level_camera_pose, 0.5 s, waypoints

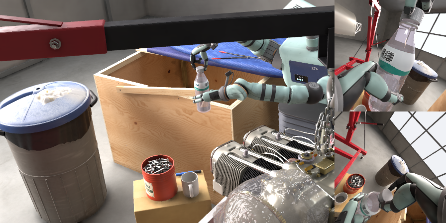R 49 698 1618, -1 100 -1, -90 0 43, 18, tips 13 17 105, 13 60 105, 5 36 63. L 42 843 1634, -41 44 80, 89 0 46, 49, tips 12 -8 106, 18 -71 107, 3 -69 106. Camera 1873, -6 48 87, 99 13 0
R512674654499600499410500543018t500500500i500500500m500500500 L511711658459544580589500546049t500500500i500500500m500500500

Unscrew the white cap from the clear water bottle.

R512674654500600500402500482001t501514496i501487497m500500496 L511711658459544580589500546035t502480499i500505500m500511498
